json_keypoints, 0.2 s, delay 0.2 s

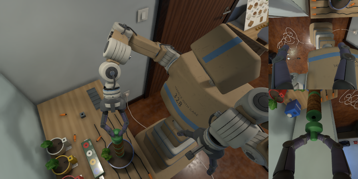R 463 -44 439, 26 59 -77, -91 41 1, 11, tips 0 -12 146, 0 15 146. L 262 160 458, 0 0 -100, 0 -100 0, 126, tips 0 75 146, 0 -74 147. Base. Camera 520 142 1003, -32 -47 -82, -85 52 4
{"right": {"points": [432.0, -114.9, 530.9, 477.1, -50.6, 438.8, 448.8, -38.0, 439.0], "thumb": [0.0, -12.5, 145.7], "index": [0.0, 15.1, 146.2]}, "left": {"points": [262.0, 159.5, 577.8, 261.7, 86.7, 457.6, 261.7, 232.8, 457.9], "thumb": [0.0, 74.6, 146.0], "index": [0.0, -74.1, 146.5]}, "base": [0.0, 0.0, 0.000]}

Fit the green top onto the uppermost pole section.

{"right": {"points": [433.4, -116.1, 512.0, 473.2, -49.4, 419.9, 455.0, -41.3, 420.1], "thumb": [0.0, 0.3, 139.5], "index": [0.0, -6.5, 136.5]}, "base": [0.2, 0.0, 0.000]}
